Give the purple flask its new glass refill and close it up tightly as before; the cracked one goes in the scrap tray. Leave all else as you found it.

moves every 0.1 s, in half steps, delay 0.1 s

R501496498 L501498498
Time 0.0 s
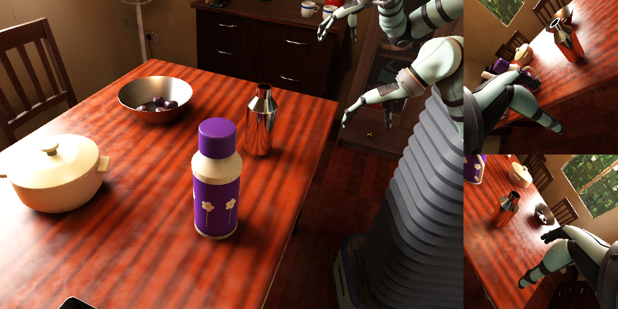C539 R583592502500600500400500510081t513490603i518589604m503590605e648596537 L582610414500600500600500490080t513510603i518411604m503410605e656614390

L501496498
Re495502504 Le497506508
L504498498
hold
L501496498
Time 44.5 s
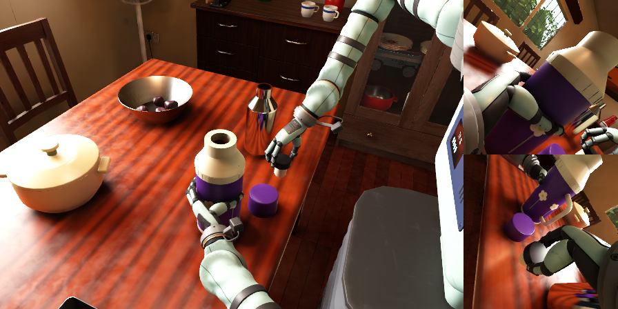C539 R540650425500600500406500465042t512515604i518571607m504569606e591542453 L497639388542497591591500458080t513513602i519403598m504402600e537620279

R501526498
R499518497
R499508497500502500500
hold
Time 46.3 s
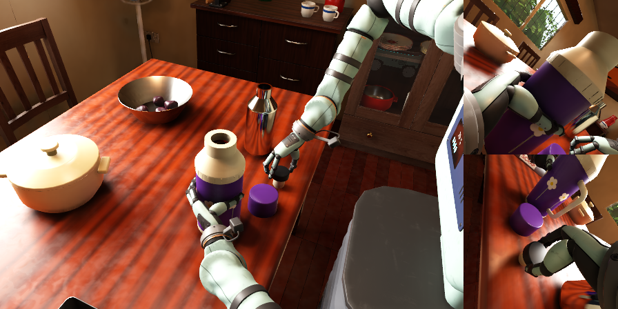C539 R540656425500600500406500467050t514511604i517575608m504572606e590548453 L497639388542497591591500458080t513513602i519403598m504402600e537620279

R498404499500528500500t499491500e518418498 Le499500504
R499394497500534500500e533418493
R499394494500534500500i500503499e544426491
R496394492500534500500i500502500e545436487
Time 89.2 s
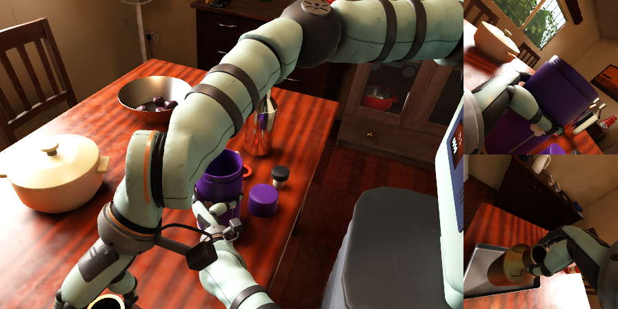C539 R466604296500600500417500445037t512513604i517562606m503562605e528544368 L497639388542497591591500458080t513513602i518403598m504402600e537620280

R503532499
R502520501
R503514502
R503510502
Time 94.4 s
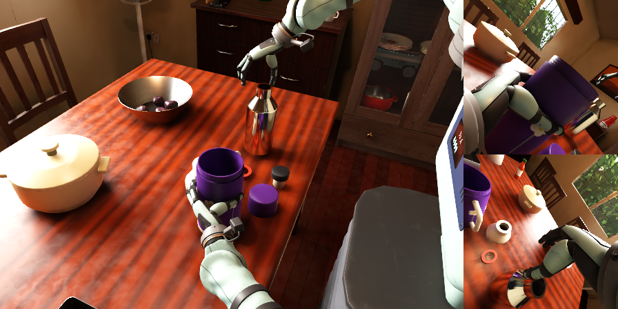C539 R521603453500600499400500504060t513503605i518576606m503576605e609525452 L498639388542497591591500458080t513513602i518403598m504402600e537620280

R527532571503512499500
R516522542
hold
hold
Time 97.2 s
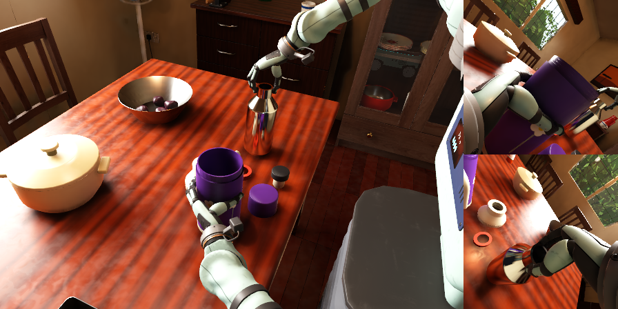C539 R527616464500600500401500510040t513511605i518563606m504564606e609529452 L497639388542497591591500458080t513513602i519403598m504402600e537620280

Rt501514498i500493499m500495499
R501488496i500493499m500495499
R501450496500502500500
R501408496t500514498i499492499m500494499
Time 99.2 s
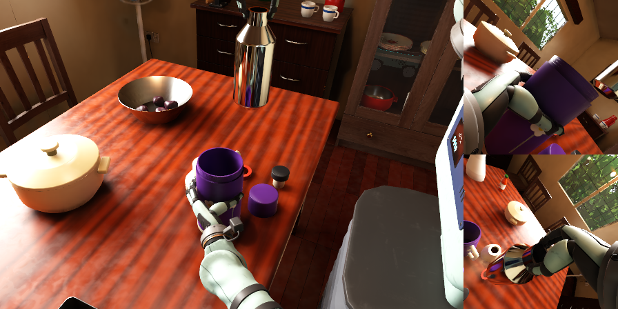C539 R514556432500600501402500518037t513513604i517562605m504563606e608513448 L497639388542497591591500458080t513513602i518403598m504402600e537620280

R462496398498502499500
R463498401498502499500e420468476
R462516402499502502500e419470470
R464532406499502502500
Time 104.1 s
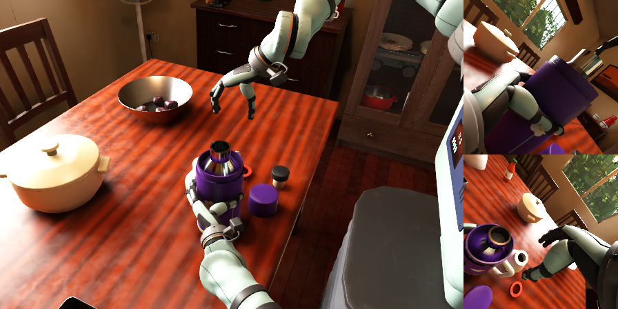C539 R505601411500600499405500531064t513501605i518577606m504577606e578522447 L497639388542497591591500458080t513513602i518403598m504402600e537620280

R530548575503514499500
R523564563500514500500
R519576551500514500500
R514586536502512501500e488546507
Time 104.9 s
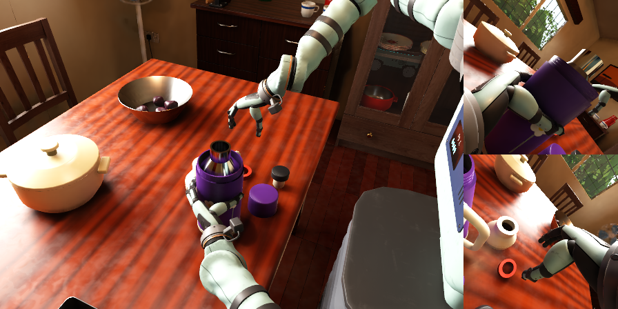C539 R513632435500600499413500549064t513501605i518577606m504577606e583540452 L497639388542497591591500458080t513513602i518403598m504402600e537621279

R503596499502508501500
R501598498500510500500
R499588497500510500500
R501552496
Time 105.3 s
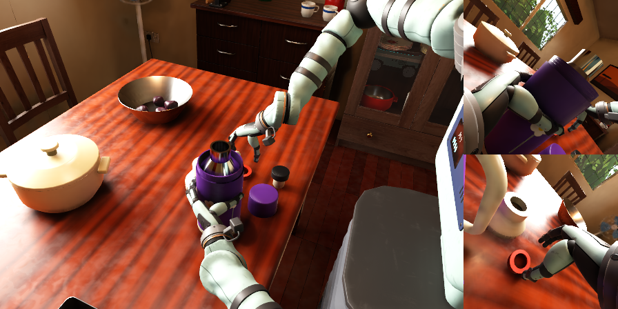C539 R514654436500600500417500555064t513501605i518577606m504578606e578557449 L497639388542497591591500458080t513513602i518403598m504402600e537620280

hold
R501498498
hold
hold
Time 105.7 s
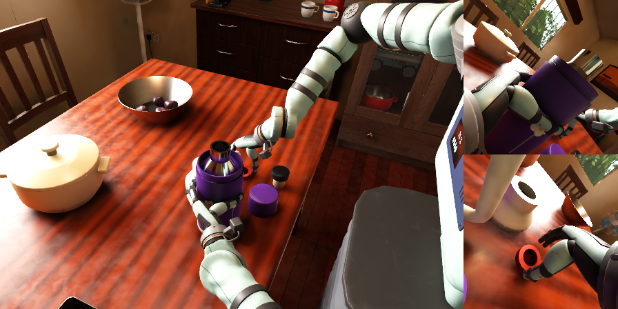C539 R514661435500600500418500557064t513501605i518577606m504577606e577563448 L497639388542497591591500458080t513513602i518403598m504402600e537620280

hold
R499508497
R499520497t500503500i499498500m500498500e488516492 Lt498465503i499516505m501517503
R501524498t500505500i499496500m500496500e489518491
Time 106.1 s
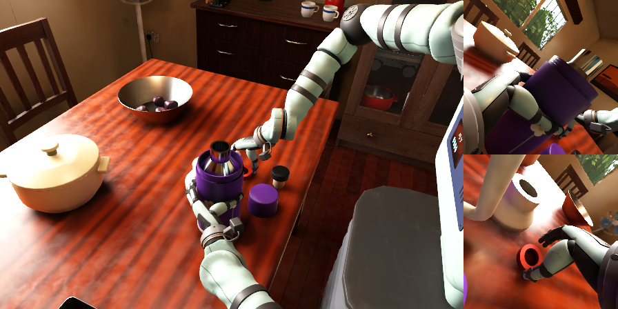C539 R514663435500600499418500557064t513501605i518577606m504577606e577564448 L497639388542497591591500458080t513513602i518403598m504402600e537620280

R501522496502500501500i500496500m500496500e494520491
R501512498t500505500i500496500m500495500
Rt500505500i500496500m500495500
Ri500496500m500495500
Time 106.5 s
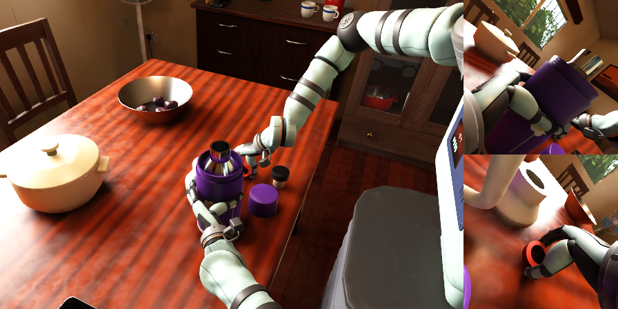C539 R514668435500600500418500557054t513506605i518573606m504572606e575567446 L497639388542497591591500458080t513513602i518403598m504402600e537620280

Rt499504500i500496500m500495500 Lt497461502i499522506m500524504
Rt500502500i500500499m500499500 Lt497459501
Rt500507500i500497500m500499499
Rt501512499i500495500m500497499
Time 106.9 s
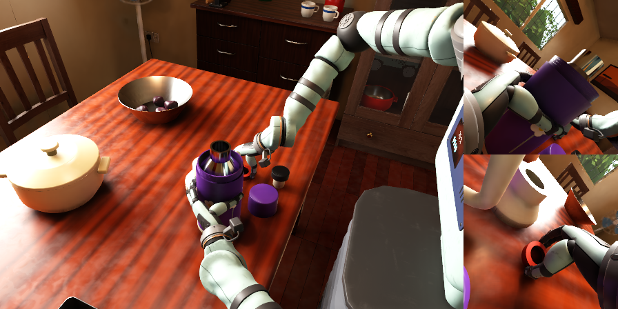C539 R514668435500600500418500557050t513507605i518571605m504570606e575567446 L497639388542497591591500458080t513513602i519403599m504403601e537620280

Rt501513499i500493500m500496499
Rt501513499i500492500m500494499
Ri500491499
hold
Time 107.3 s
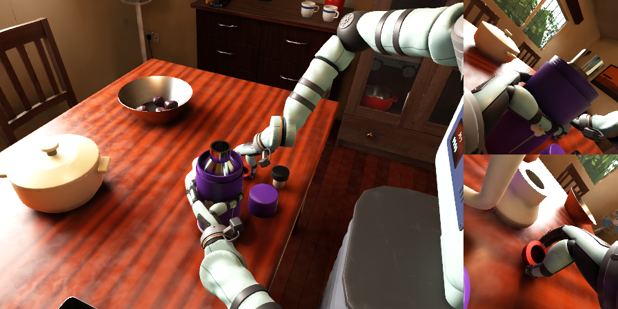C539 R514668435500600500418500557048t513509605i518571606m504570605e575567446 L497639388542497591591500458080t513513602i519403599m504403601e537620280

hold
R501452498500494500500
R501406498500486500500
R501390498500484500500e521412523 Lt498458501i499522506m500523503
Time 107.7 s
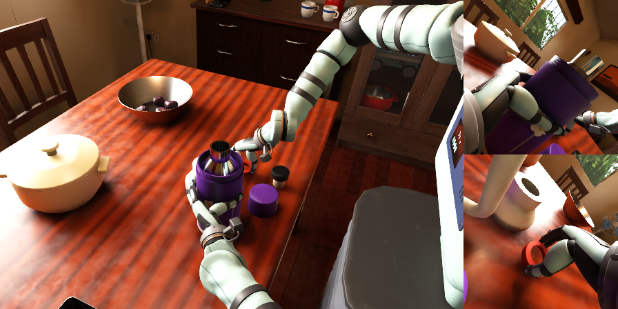C539 R514661435500600500416500554048t513509605i518570605m504569605e576564447 L497639388542497591591500458080t513513602i519403599m504403601e537620280

R499388497500486500500e522412517
R501388496498486499500e524412511
R500388493498486499500
R497390486500484500500
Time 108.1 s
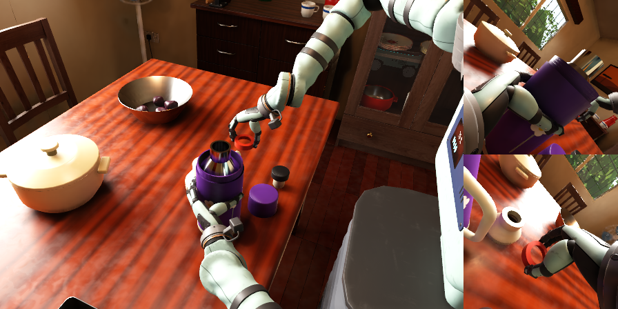C539 R514637435499600500411499545048t513509605i518570605m504569605e582545452 L497639388542497591591500458080t513512602i519403599m505402602e537620280

R493390481501484498500
R491394470499482497500
R487400458498482499500
R480410443500480500500e499444487
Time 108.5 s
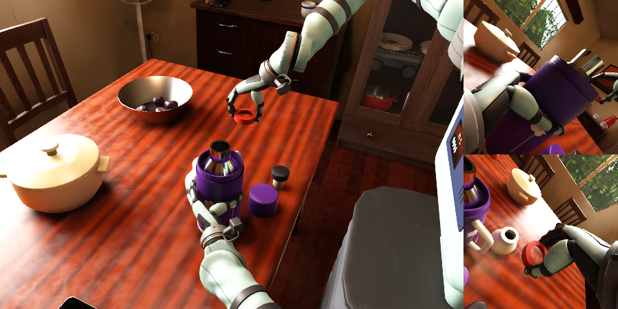C539 R512614430500600500406500533048t513509605i518570605m504569605e588530451 L497639388542497591591500458080t513513602i519403599m505402602e537620279

R476422431500478500500
R472442416500478500500 Lt499458501
R467462406500480500500
R463478401500482500500
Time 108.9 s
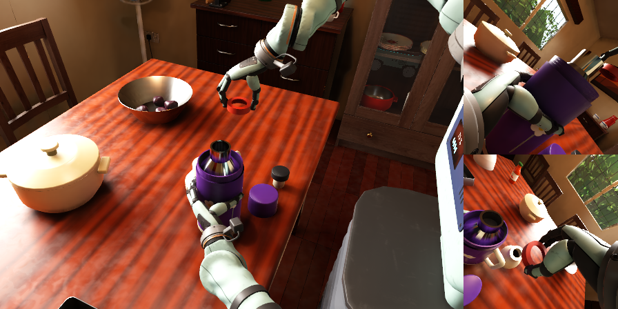C539 R507599414500600500402500517048t513509605i518570605m504569605e585520448 L497639388542497591591500458080t513512602i519403599m505402602e537620279

R464494399498482499500e418492465
R468518407498482499500
R475534421500484500500
R487526455499490502500
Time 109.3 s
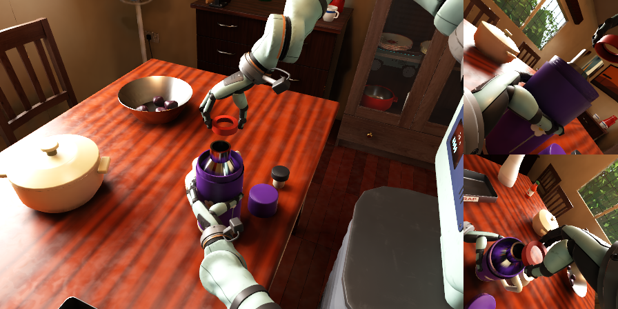C539 R499601393501600500400501504048t513509605i518570605m504569605e568519441 L497639388542497591591500458080t513512602i519403599m504402602e537620280

R497508486499496502500
hold
hold
hold
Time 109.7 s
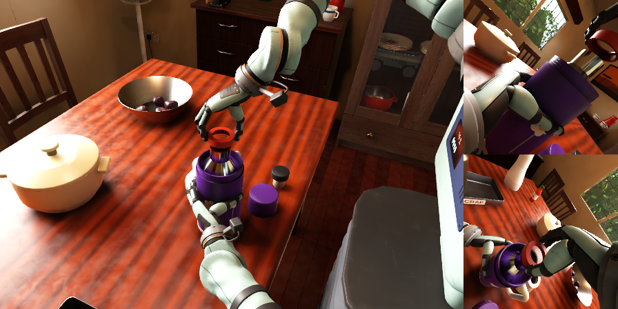C539 R498603390500600500400500501048t513509605i518570605m504569605e563522439 L497639388542497591591500458080t513512602i519403599m504402602e537620280

Lt500457501i498522506m499522503
hold
hold
hold
hold
R503498499
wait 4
R502496501
R501500503
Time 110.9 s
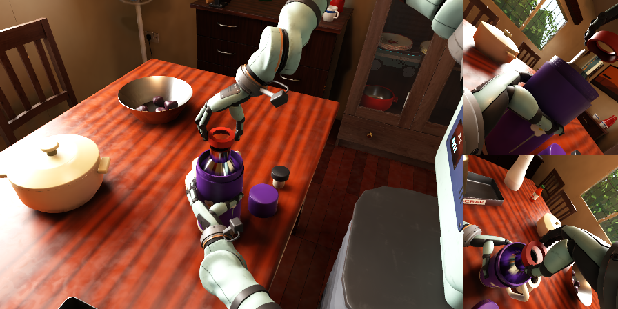C539 R498604390500600500400500501048t513509605i518570605m504569605e563522439 L497639388542497591591500458080t513512602i518403599m504402602e537620280

R500504500
R501506498
R501508498
R501508498
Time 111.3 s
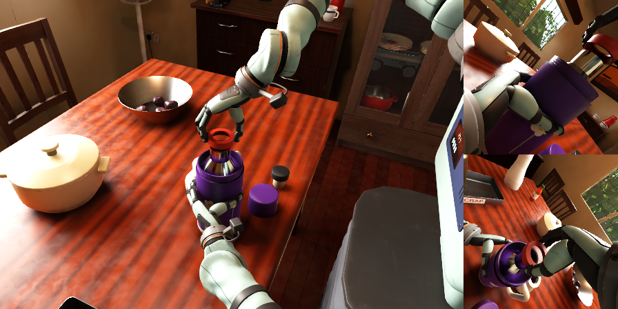C539 R498605391500600500400500501048t513509605i518570605m504569605e563523439 L497639388542497591591500458080t513512602i518403599m504402602e537620280

R501506498
R501506498
R501508498
R501508498
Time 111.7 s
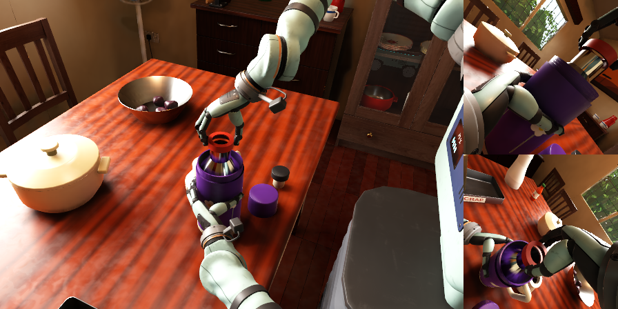C539 R498607391500600500400500501048t513509605i518570605m504569605e562525440 L497639388542497591591500458080t513512602i518403599m504402602e537620280

R501508498
R503508499
R503508499
R501506498
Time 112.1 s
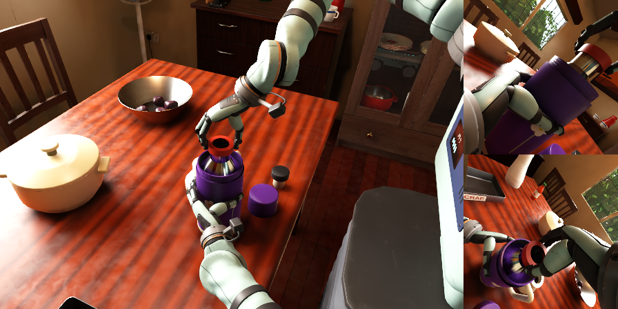C539 R498610391500600500400500501048t513509605i518570605m504569605e562527440 L497639388542497591591500458080t513512602i518403599m504402602e537620280

R501506498
R501506498
hold
R501496498
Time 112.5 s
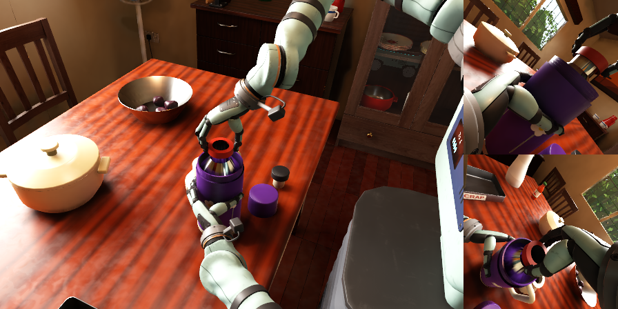C539 R498611391500600500400500501048t513509605i518570605m504569605e561528440 L497639388542497591591500458080t513512602i518403599m504402602e537620280

Lt499456500i499521506m500521503
Ri499492500
hold
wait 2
Rt500508499i499495500m500497500
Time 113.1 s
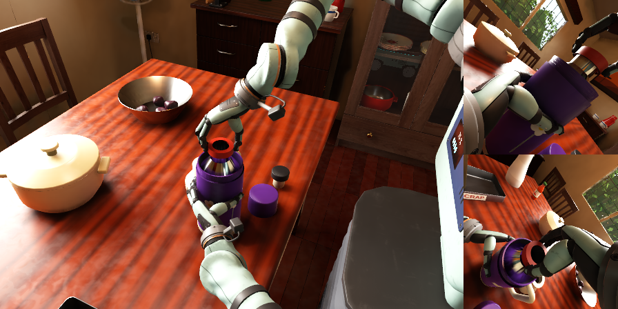C539 R498611390500600500400500501049t513509605i517570605m503570605e561528440 L497639388542497591591500458080t513512602i518402599m504402602e537620280

Rt500501500i500499500m500499500
Rt500499500i500501500m500501500
Rt500499500i500502500m500502500
Rt500498500i500502500m500502500
R503496499t500498500i500503500m500503500
R503480499t500493500i500507500m500507500
R501460503500498500500t500497500i500502500m500503500
R490448529500488500500t500493500i500506500m500507500
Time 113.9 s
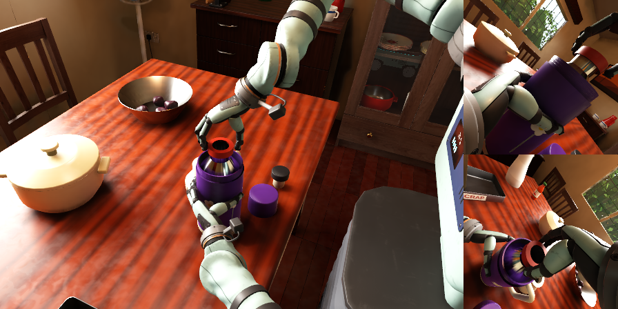C539 R498609391500600500400500501057t513505605i517575606m503574605e562527440 L497639388542497591591500458080t513512602i518402599m504402602e537620280

R482450560500478500500t500497500i500502500m500503500
R476476583500472500500t500492500i500508500m500508500
R471508591500468500500t500497500i500503500m500503500
R472540585500468500500t500495500i500505500m500506500
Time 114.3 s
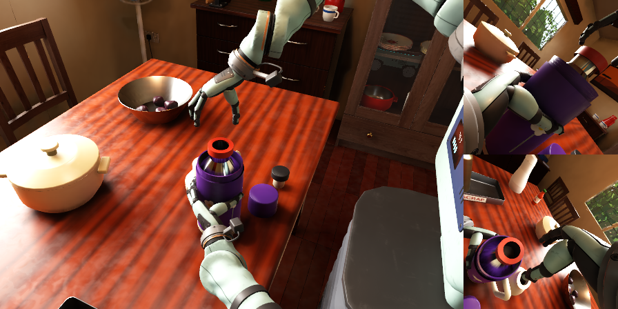C539 R494601402500600500401500486070t513498605i517581606m503580605e570520442 L498639388542497591591500458080t513512602i518402599m504402602e537620280

R476562573502468501500
R482580556503470502500
R487594542502472501500t500499500
R494602527502476501500
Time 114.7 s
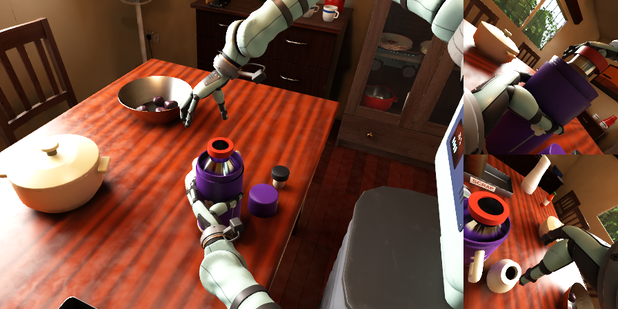C539 R488614419500600500407500464080t513493604i517586605m503586606e569531445 L497639388542497591591500458080t513512602i518402599m504402602e537620280

R497604515502478501500
R498604506502478501500
R502600501502480501500
R502562497
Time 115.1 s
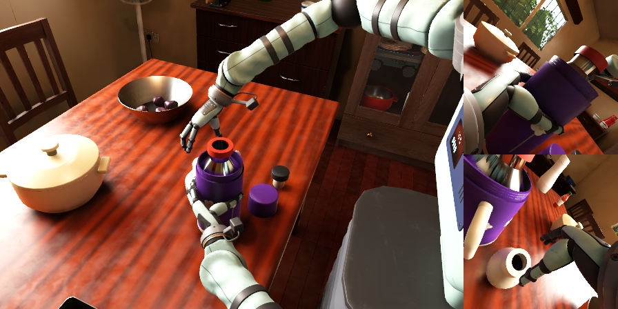C539 R487637424500600500414500448081t513493604i517586605m503586605e568556445 L497639388542497591591500458080t513512602i518402599m504402602e537620280

R502518497500496500500
hold
hold
R501496496
